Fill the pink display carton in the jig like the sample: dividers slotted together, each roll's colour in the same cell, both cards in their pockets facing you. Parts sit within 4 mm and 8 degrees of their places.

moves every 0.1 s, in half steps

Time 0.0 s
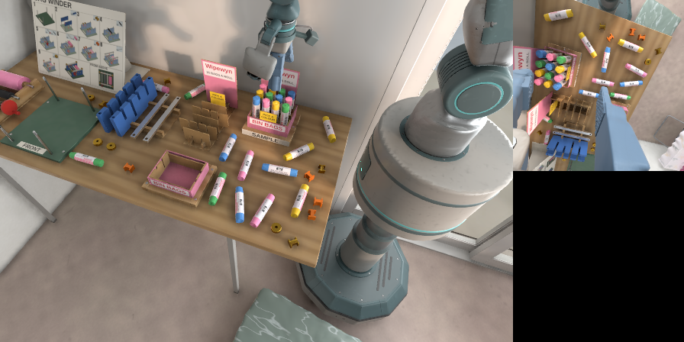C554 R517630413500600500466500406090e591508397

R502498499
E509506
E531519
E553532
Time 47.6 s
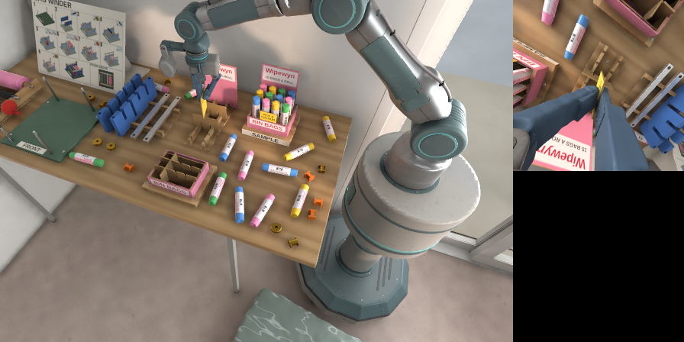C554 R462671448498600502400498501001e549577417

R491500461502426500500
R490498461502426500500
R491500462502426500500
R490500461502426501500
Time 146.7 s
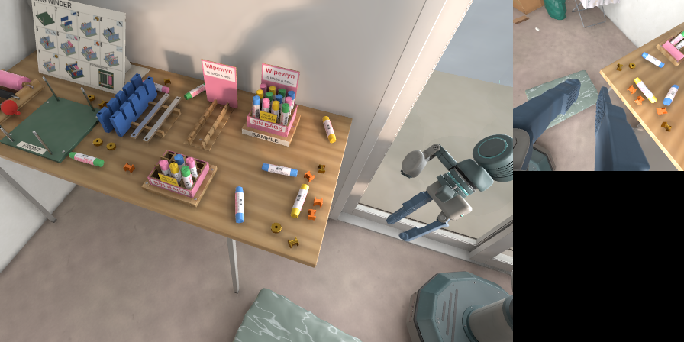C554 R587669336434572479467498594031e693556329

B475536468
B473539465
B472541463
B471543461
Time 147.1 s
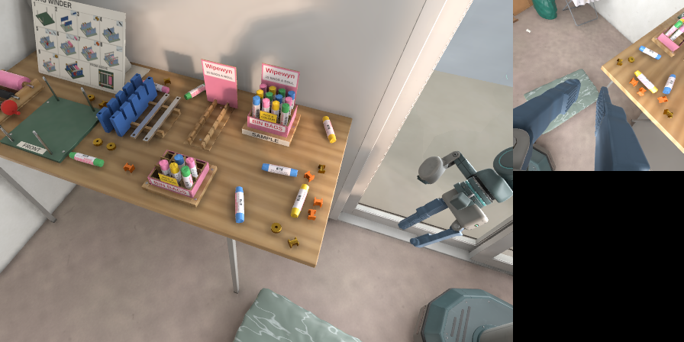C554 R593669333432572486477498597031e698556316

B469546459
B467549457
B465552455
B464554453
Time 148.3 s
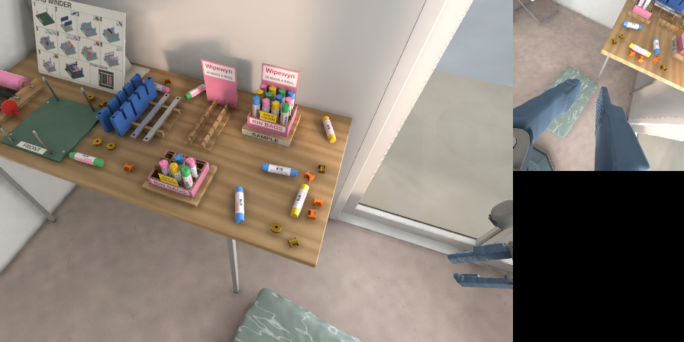C554 R615669313433572516521498598031e703556253

B457565443
B457565443
B457565443
B458565443
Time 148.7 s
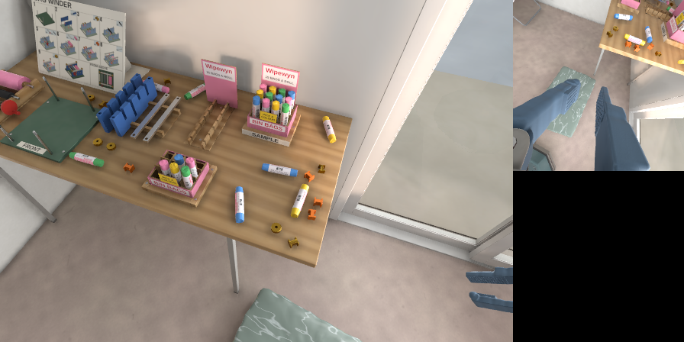C554 R621669303436572527537498593031e697556229

B458566443
B458565443
B458564443
B458563444
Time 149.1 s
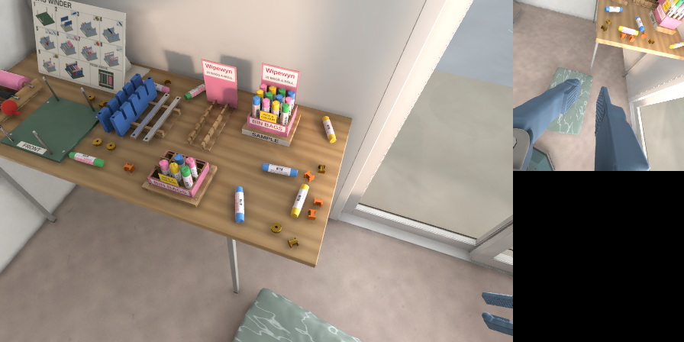C554 R625669292442572538553498585031e688556207

B459562445
B460561447
B461560448
B462558449
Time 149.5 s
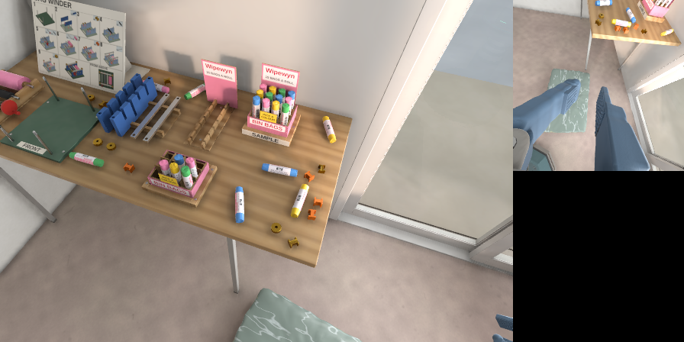C554 R627669282449572546565498576031e675556188

B463556450
B464554452
B465552454
B466550456
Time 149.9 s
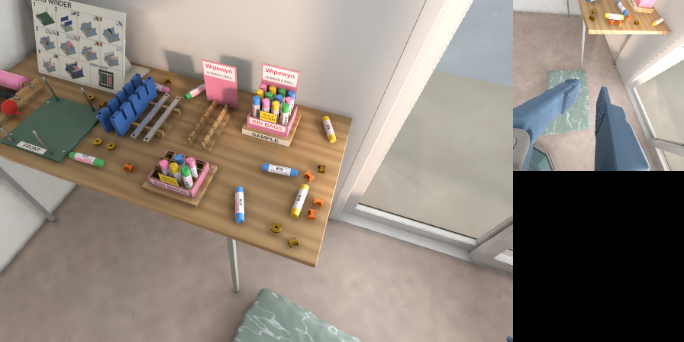C554 R628669272456572553575498566031e662556172

B468548458
B470545460
B471542462
B473540464
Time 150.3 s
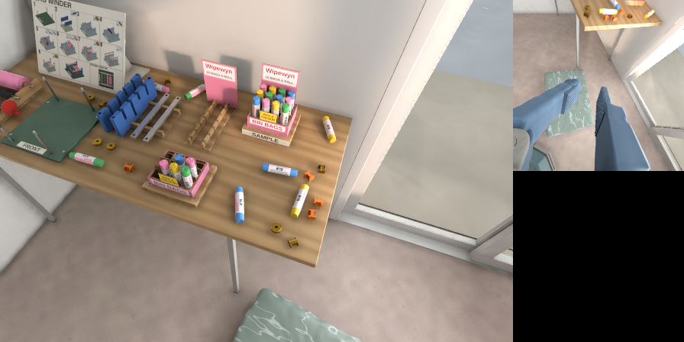C554 R627669264462572558582498557031e649556160

B475537467
B477534470
B478531473
B480528475
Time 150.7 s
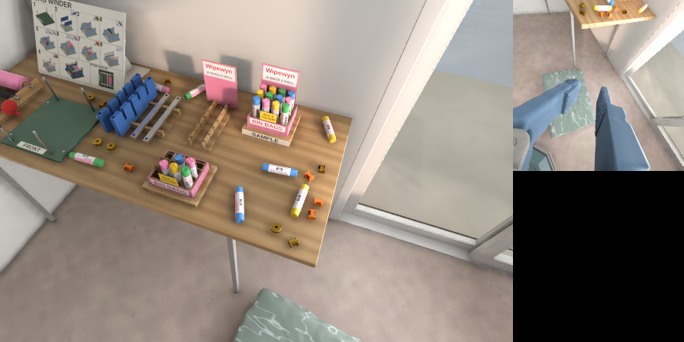C554 R625669259467572561587498549031e638556153

B483524478
B486521481
B488518484
B490514487
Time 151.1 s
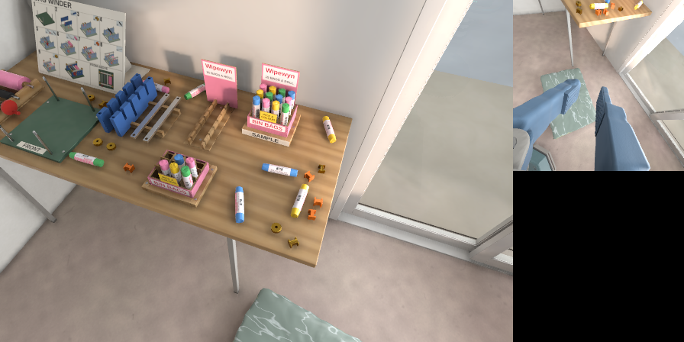C554 R625670255471572563590498544031e631556149

B492511490
B494508493
B497504496
hold
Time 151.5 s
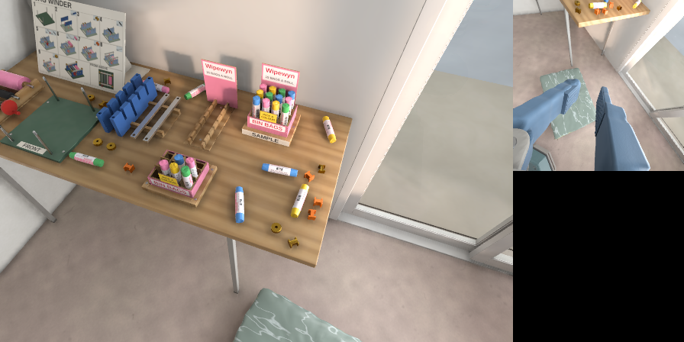C554 R624669254472572563590498543031e628556147

hold
hold
hold
hold
B500502500
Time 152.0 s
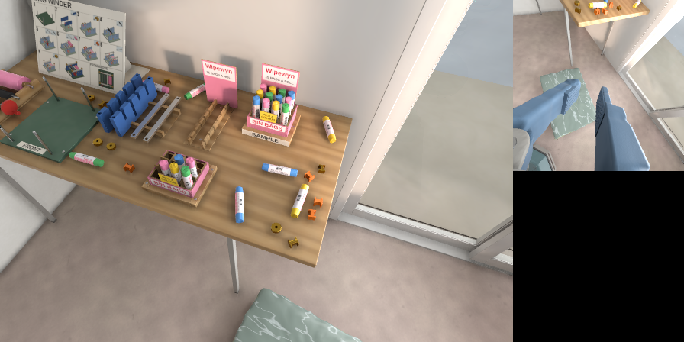C554 R625669254472572563590498543031e628556147

B501505500
B501510500
B502514500
B502518500
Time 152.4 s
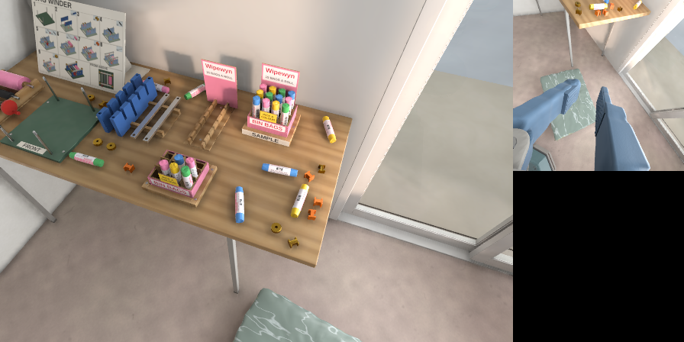C554 R621669256472572563590498543031e625556149

B503522500
B503526500
B504530500
B505534500
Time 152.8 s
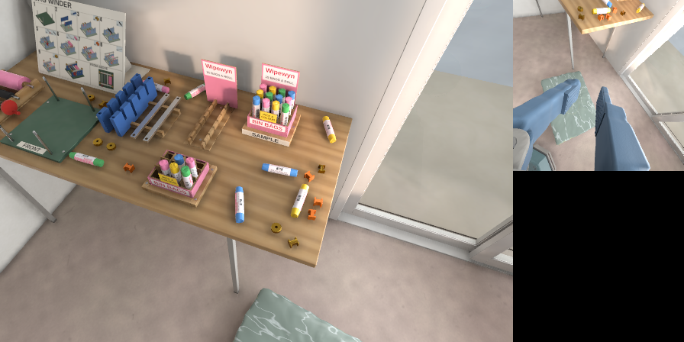C554 R612669260472572563590498543031e615556153

B505538500
B505541500
B506544500
B507548500
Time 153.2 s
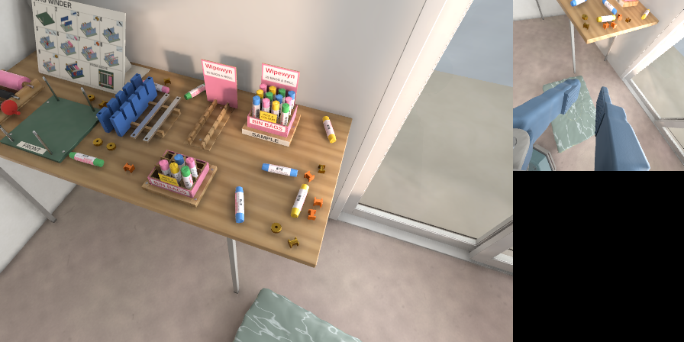C554 R597669268472572563590498543031e600556161

B507552500
B507555501
B508557501
B508560500
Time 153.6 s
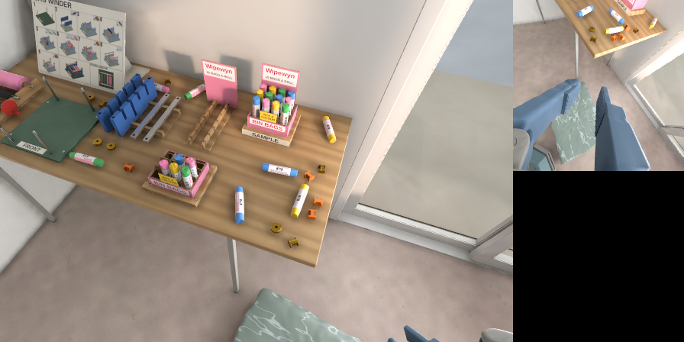C554 R576669279472572563590498543031e579556172

B508562500
B509565500
B509567500
B509569500
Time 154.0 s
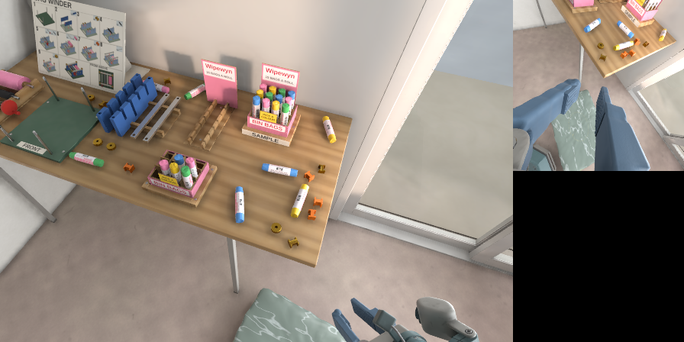C554 R552669292472572563590498543031e555556185

B509571500
B510573500
B510574500
B510575501
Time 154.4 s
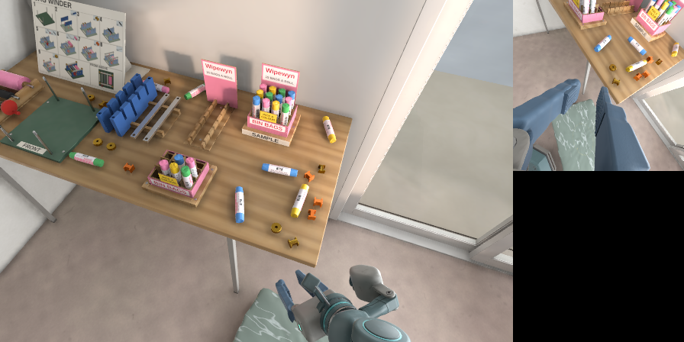C554 R524669307472572563590498543031e528556199

B510576501
B510577500
B510577500
B511577500
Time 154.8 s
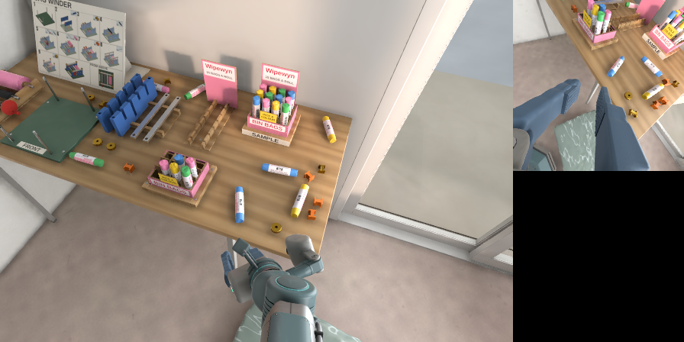C554 R495669322472572563590498543031e498556215

B511577500
B510577500
B510577500
B510576500
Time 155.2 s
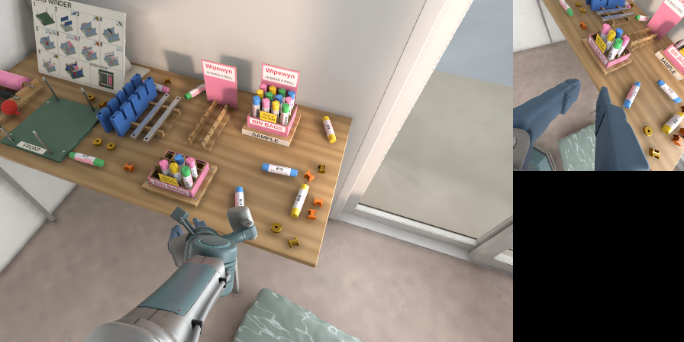C554 R465669337472572563590498543031e469556230

B510575500
B510573501
B510572501
B509571500
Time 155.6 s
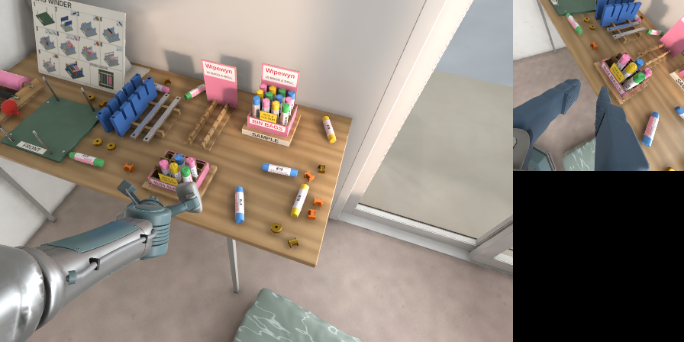C554 R437669352472572563590498543031e441556245

B509569500
B509567500
B509565500
B508562500
